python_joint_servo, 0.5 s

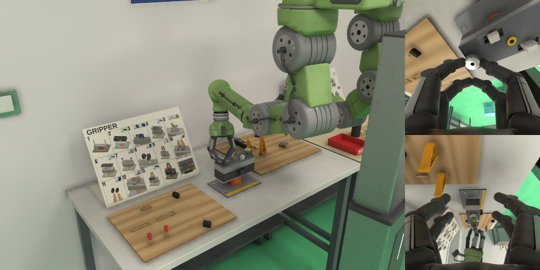R joints 21 -22 50 86 138 161 -72, 416 -206 190, 6 45 -89, -99 13 0, 72, tips 19 -44 146, 18 44 146, -18 44 146, -18 -44 146. L joints -18 -16 75 38 124 138 -162, 441 96 142, -17 12 -98, -60 -80 0, 19, tips 19 17 147, 18 -18 147, -18 -6 142, -18 6 143. Torso joints 824. Base. Camera -383 977 762, 67 -63 -40, -69 -72 -2
right.servo_j([0.359, -0.379, 0.868, 1.505, 2.409, 2.814, -1.254])
right.gripper.move(0.072)
right.move_thumb(0.019, -0.044, 0.146)
right.move_index(0.018, 0.044, 0.146)
right.move_middle(-0.018, 0.044, 0.146)
right.move_ring(-0.018, -0.044, 0.146)
left.servo_j([-0.318, -0.284, 1.302, 0.662, 2.163, 2.400, -2.821])
left.gripper.move(0.019)
left.move_thumb(0.019, 0.017, 0.147)
left.move_index(0.018, -0.018, 0.147)
left.move_middle(-0.018, -0.006, 0.142)
left.move_ring(-0.018, 0.006, 0.143)
torso.move(0.824)
base.move(0.000, 0.000, 0.000)

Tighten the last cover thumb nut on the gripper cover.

right.move_thumb(0.019, -0.043, 0.146)
right.move_middle(-0.018, 0.043, 0.146)
right.move_ring(-0.018, -0.043, 0.146)
left.servo_j([-0.331, -0.304, 1.334, 0.642, 2.157, 2.361, -2.968])
left.gripper.move(0.017)
